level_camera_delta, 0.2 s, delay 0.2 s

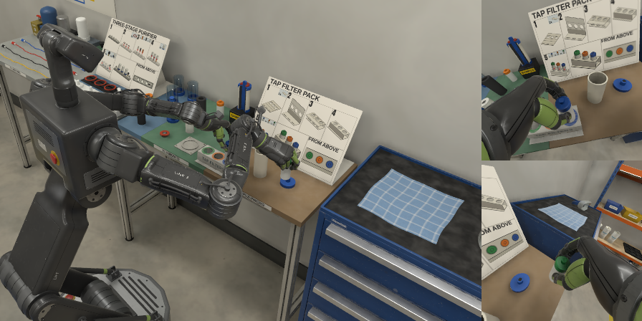R 195 932 1229, 29 92 26, 89 -16 -42, 26, tips 16 24 124, 24 64 125, 6 66 125, -10 43 56, -22 42 51. L -5 975 1394, 37 92 -15, -48 5 -88, 27, tips 15 -24 124, 24 -67 125, 6 -66 125, -10 -43 56, -22 -42 51. Base. Camera 1945, 2 60 80, 100 -4 0

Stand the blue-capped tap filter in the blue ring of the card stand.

R500500500500500500485t501517496i499492498m500491497r500500500l501500500 L503520506502500500485t501483495i499508498m500509497r500500500l501501501 B500500500
